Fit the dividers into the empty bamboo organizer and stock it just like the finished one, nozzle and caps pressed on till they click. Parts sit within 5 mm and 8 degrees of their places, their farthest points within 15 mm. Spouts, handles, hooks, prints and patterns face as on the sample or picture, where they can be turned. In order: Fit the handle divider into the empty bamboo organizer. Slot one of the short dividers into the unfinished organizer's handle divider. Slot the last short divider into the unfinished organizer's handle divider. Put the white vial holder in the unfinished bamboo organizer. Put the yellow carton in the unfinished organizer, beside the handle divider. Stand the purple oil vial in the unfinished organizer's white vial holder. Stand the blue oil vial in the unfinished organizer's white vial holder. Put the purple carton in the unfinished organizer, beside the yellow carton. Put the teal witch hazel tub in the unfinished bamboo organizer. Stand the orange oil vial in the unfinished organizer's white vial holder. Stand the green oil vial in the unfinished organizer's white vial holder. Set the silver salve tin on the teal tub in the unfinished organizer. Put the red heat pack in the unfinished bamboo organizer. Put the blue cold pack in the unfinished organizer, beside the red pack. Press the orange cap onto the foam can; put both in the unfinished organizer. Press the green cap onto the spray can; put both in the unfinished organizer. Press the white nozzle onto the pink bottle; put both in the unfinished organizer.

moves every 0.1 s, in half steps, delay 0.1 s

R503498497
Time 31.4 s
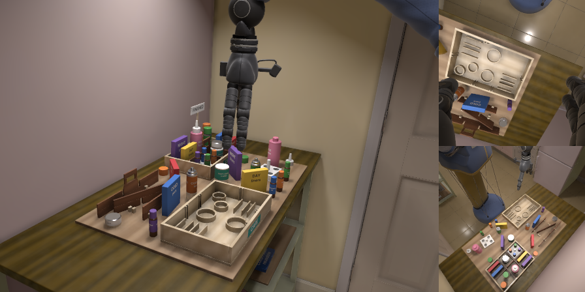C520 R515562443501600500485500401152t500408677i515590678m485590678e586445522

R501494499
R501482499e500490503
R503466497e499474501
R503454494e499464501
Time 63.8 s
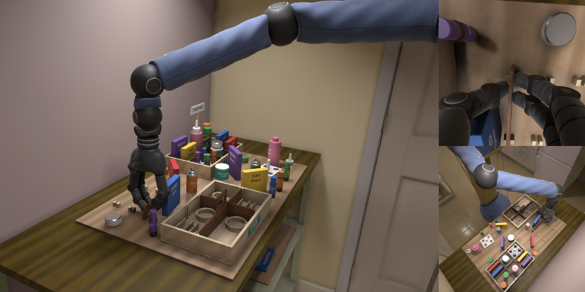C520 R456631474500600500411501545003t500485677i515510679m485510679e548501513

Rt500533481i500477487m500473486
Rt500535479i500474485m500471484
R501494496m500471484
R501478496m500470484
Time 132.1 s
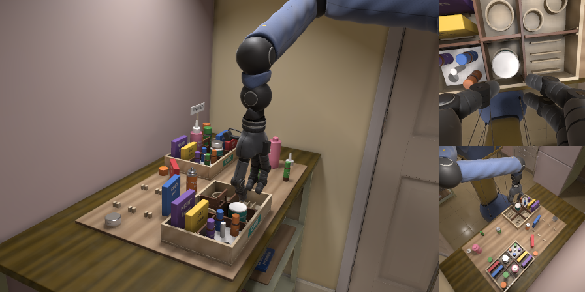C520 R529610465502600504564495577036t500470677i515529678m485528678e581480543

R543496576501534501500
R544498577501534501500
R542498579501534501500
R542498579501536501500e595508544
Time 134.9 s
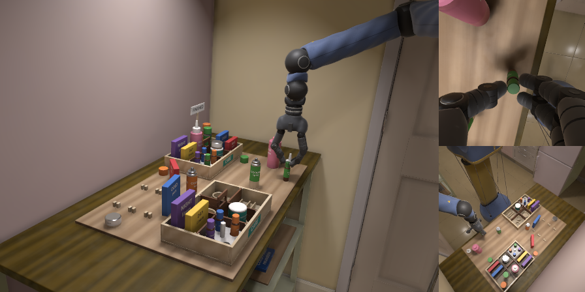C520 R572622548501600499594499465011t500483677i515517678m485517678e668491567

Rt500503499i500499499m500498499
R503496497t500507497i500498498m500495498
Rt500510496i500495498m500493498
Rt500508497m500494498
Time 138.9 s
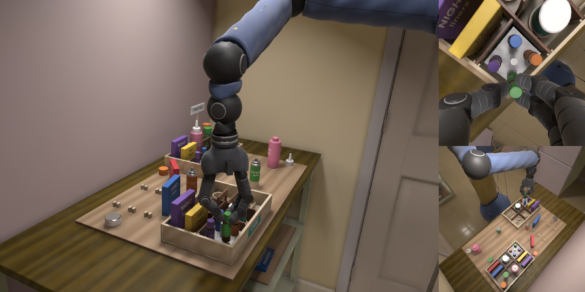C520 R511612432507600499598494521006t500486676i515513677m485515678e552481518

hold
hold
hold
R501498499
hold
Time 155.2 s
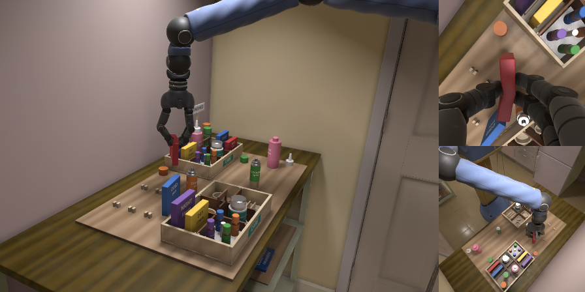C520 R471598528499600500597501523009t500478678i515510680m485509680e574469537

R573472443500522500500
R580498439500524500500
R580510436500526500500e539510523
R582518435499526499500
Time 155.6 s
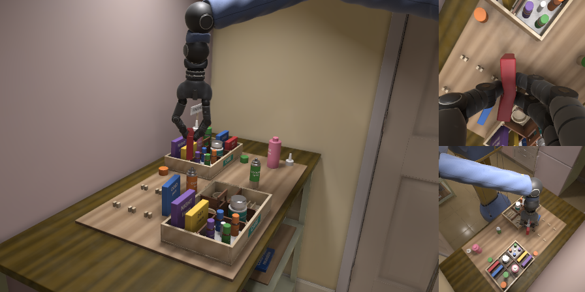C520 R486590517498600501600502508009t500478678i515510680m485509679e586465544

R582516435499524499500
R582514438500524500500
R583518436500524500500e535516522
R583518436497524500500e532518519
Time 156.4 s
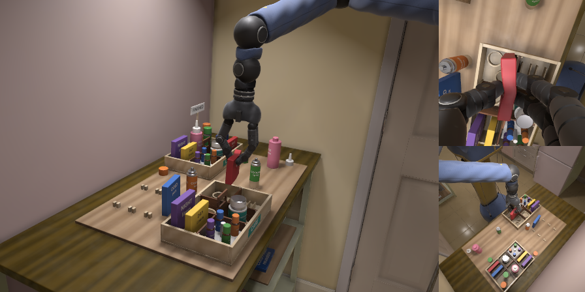C520 R525600489497600502595504468009t500478678i515510679m485509679e602473553

R562536452499518499500e506532509
R544538465500512500500e504534507
R522532482500506500500e503526506
R509520492e500518503
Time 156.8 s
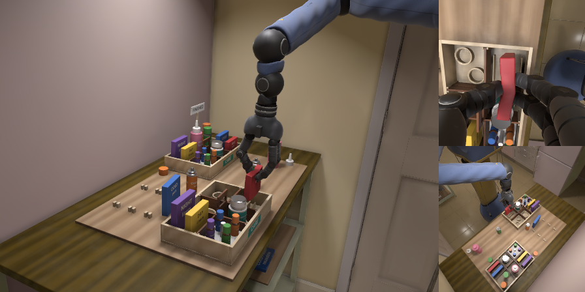C520 R536608481497600503590504457009t500478678i515510679m485509679e601479554

Re503504503
R501498496
hold
hold
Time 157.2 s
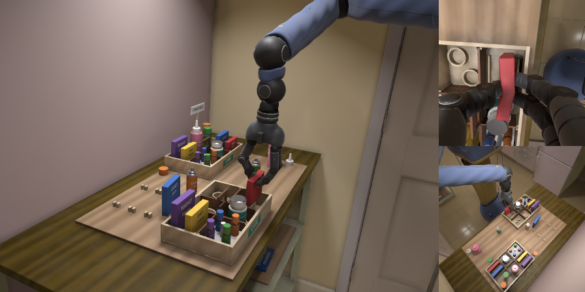C520 R537610480498600502590503456009t500478678i515510679m485509679e601479554

hold
R503502497496500499500
R506508497493498496500
R507520499494498494500
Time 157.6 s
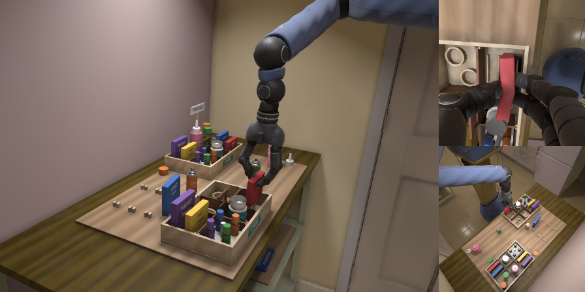C520 R537611480499600499590501457009t500478678i515510679m485509679e602480555

R506528497496498496500
R503526497
R501520499
R501520496
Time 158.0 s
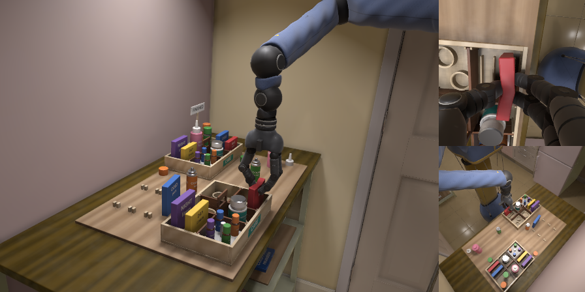C520 R538617480501600497591498458009t500478678i515510679m485509679e602483555

R501520496
R501518499
R501516499
R501508496
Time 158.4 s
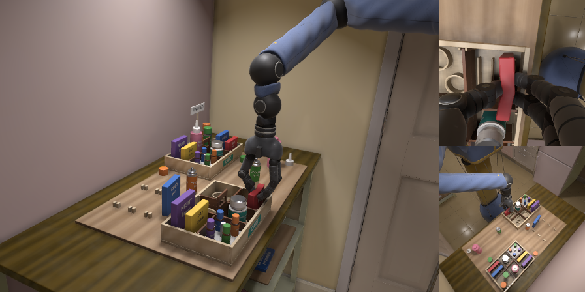C520 R538622480501600497591498458009t500478678i515510679m485509679e601488555

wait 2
R501498499
hold
Rt500502499i500503499m500502499
Rt500494499i500514499m500514499
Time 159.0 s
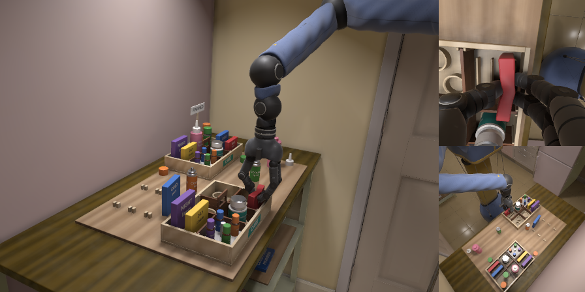C520 R538622480501600497591498458009t500478678i515510679m485509679e601488555

R500496497t500489499i500521499m500522499
R500492497t500488499i500519499m500521499
R501478496t500493500e503482500
R497462497t500497500m500506500e507476502
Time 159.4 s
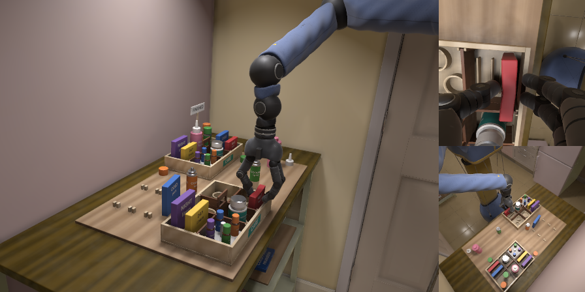C520 R538622480501600497591498458035t500469677i515527678m485527678e601488555

R479444498500498500500i500502500e500470497
R456434501e489462491
R425446503501496499500
R402468505503494500500
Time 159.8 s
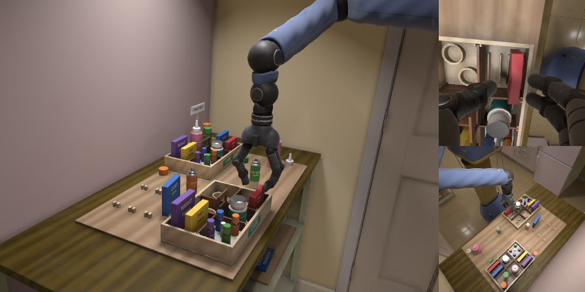C520 R531610481501600497591498459044t500466677i515532678m485533678e597478552

R392480507503494500500
R391486508501494501500e437494464
R392490507501494501500e437492461
R395492507503494503500e437496458
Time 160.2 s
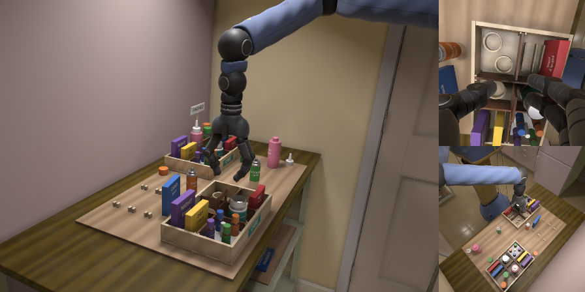C520 R507606483502600498593498463044t500466677i515532678m485533678e582476544

R394496508503494503500e439502456
R392496507
R399502505503496503500
R408508505503494503500
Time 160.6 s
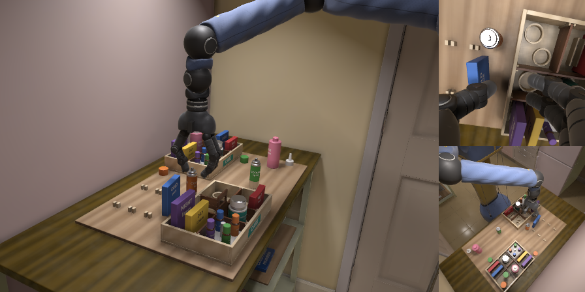C520 R486606485501600499594498466044t500466677i515532678m485533678e572476536

R436514503
R466518502
R487510501
hold
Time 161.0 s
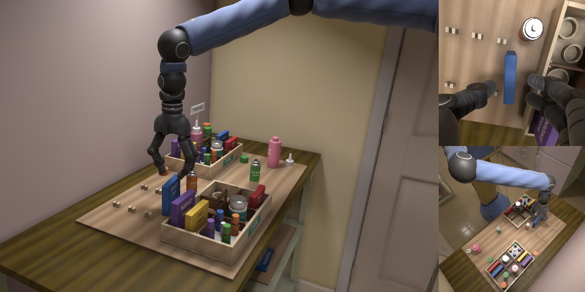C520 R471610486501600500595499469044t500466677i515532678m485533678e562480528

hold
hold
R500508497t500505500i500496500m500496500
R500520497500498500500m500495500
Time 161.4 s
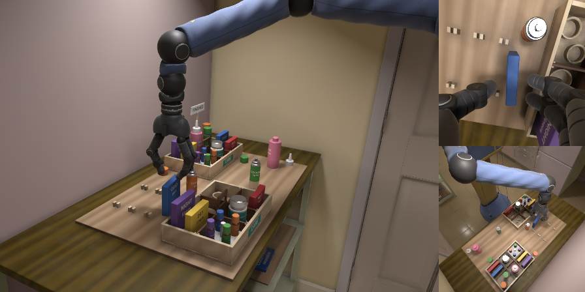C520 R471610486500600500595500469044t500466677i515532678m485533678e562480527

R501530499t500505500i500496500m500495500
R503532497t500505500i500496500m500495500
R503528497t500505500i500496500m500495500
R501518496t500505500i500496500m500495500e493512496
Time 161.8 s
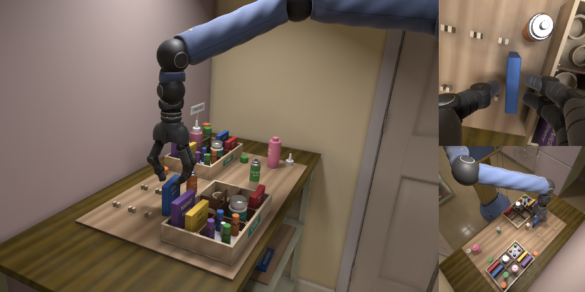C520 R471617486501600500595499470032t500473677i515527678m485527678e561485527

R503508497t500505500i500496500m500495500
Rt500505500i500496500m500495500
R501500499t500505500i500496500m500495500
Rt500505500i500496500m500495500
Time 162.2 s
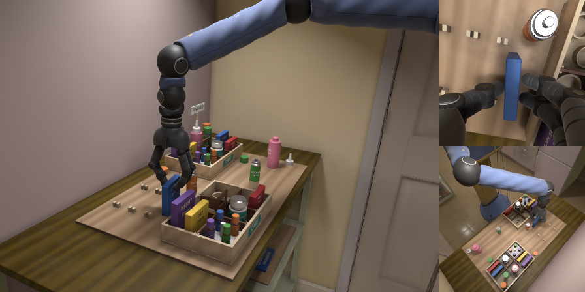C520 R471619486500600500595499470020t500479677i515522678m485521678e560485527

Rt500505500i500496500m500494500
Rt500506499i500495500
R501494496t500502499i500495500m500493499
R501478496i500494500m500497499
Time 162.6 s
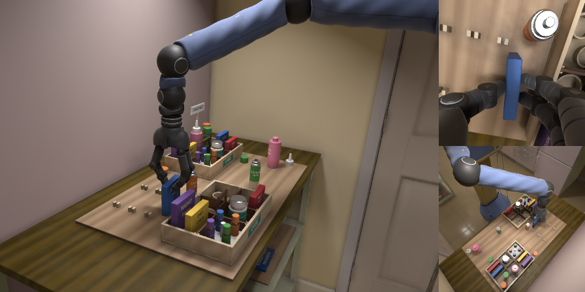C520 R471619486500600500595500470016t500481678i515520679m485519679e560485527

R501456499i500493499
R504426499i500493499
R510404496i500492499
R517392495500502500500
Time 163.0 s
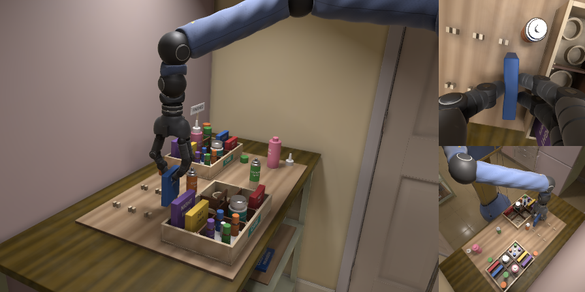C520 R471605486500600500595500469016t500479678i515516679m485518679e564476529

R533396496i500492499e531442518
R562424495501504499500t500503499i500491498e545454529
R589454497501506499500t500504499i500496498m500497499e557478542
R606480498499508499500i500496498m500496499e567494549
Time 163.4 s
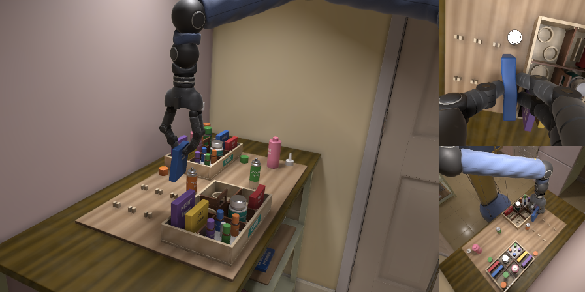C520 R482589486499600501594501467015t500478678i515513680m485518679e571467533

R609494498499508499500t500505498i500496498e570500549
R610500496499508499500e570504546
R612500495500506497500e571504545
R612508495500506497500e567514541
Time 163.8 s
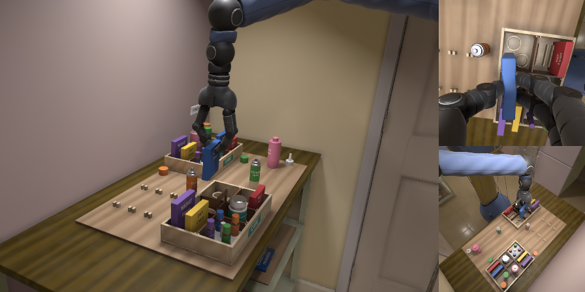C520 R508588486499600501592501461014t500479677i515514679m485517679e591465547

R603522495500508497500e562522538
R576548496e539536526
R545572498499502499500e518548516
R520564498e504542507
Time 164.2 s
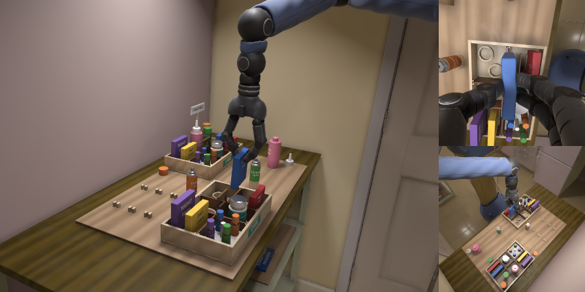C520 R525596486500600501591501458014t500479677i515514679m485516679e599469552

R506542497e497528503
R501518496
hold
R503496497500500500500
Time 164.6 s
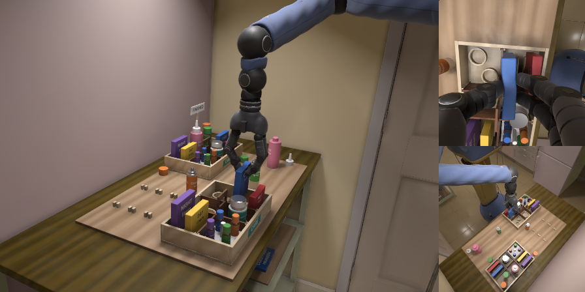C520 R526605486500600500591500458014t500479677i515514679m485516679e599475553

hold
R500496497500502500500
R501500496500504497500
R504506496499506496500
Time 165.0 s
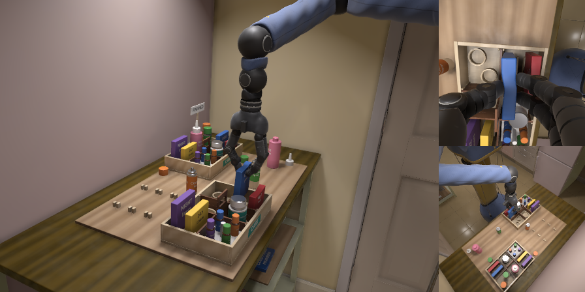C520 R526605486501600500590499456014t500479677i515514679m485516679e599476553

R506516494500506494500
R506524494500508494500
R503526494
R501524499
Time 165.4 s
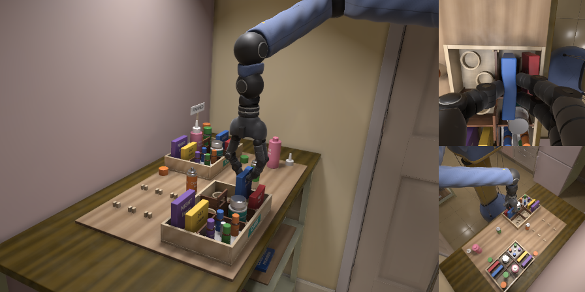C520 R527610485505600499587495452014t500479677i515514679m485516679e596479552

R501522499
R503522497
R501522496
R500518497
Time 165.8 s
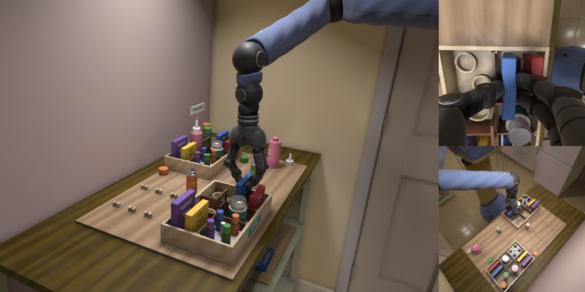C520 R527615485505600499588495452014t500479677i515514679m485516679e595482552

R500508497
hold
R503500497
hold
Rm500498499
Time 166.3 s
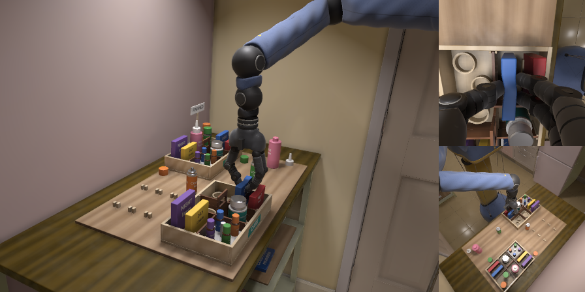C520 R527617485504600499588496452014t500479677i515514679m485516679e595484552

Rt500500499i500501499m500502499
R500498497t500493500i500511500m500510500
R500496497t500488500i500518499m500515500
R500492497t500488500i500517499m500514500
R500480497e503486500
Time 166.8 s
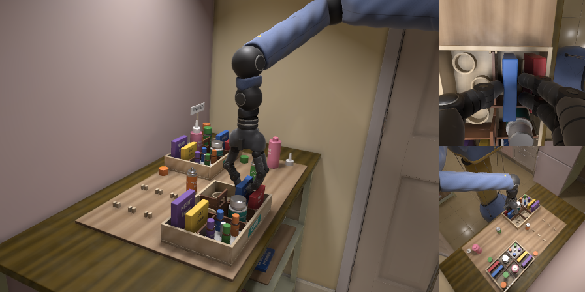C520 R527617485505600499588496452027t500473677i515522679m485524678e595484552

R499466499i500505500
R484450512
R468446528500502500500
R448462547500504500500
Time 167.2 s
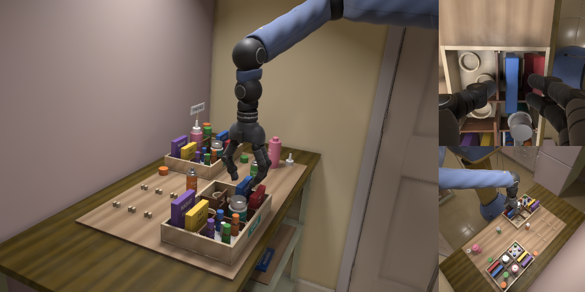C520 R526611487504600499588496452044t500466677i515532678m485532678e596480552

R431484561501506501500e486492491
R422496567501506501500e478500488
R421500568501506501500e478502488
R425502567503506503500
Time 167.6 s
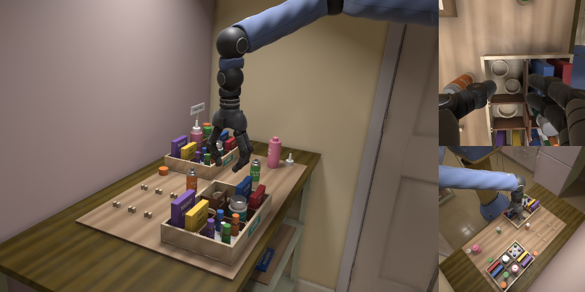C520 R512606500504600499586496449044t500466677i515532678m485533678e594477550

R425502567503504503500
R425500567503504503500
R425502567503506503500
R427504568503506503500e455512474
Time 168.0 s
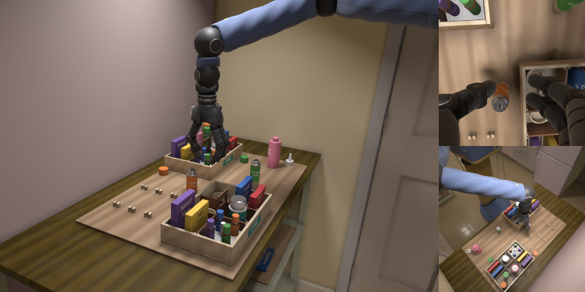C520 R492607517503600499583497445044t500466677i515532678m485533678e585479546

R425502567503506503500e451510469
R424500568503506503500e447518465
R425502567503504503500e441526459
R425504567503504503500e439524454
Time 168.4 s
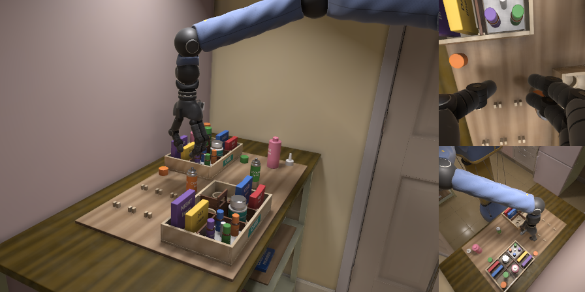C520 R475608533503600499581497441044t500466677i515532678m485533678e573481538

R424506565503506503500
R430510560503506503500
R438514551504504504500
R460520536
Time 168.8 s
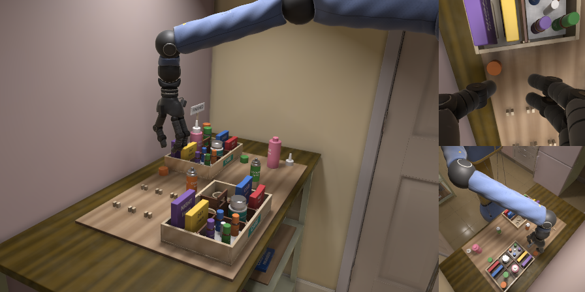C520 R459611547502600499578498438044t500466677i515532678m485533678e559488526

R480518517503502503500
R496512504
R500502500
hold
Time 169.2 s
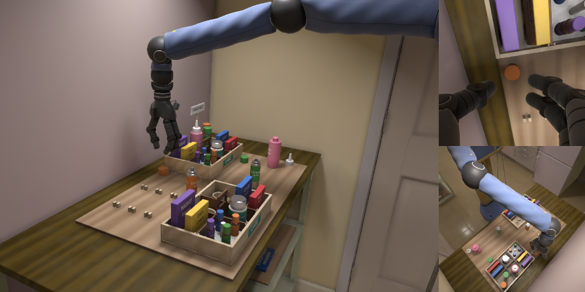C520 R455615552500600499578499437044t500466677i515532678m485533678e556492522

hold
R503498494
hold
R503504497
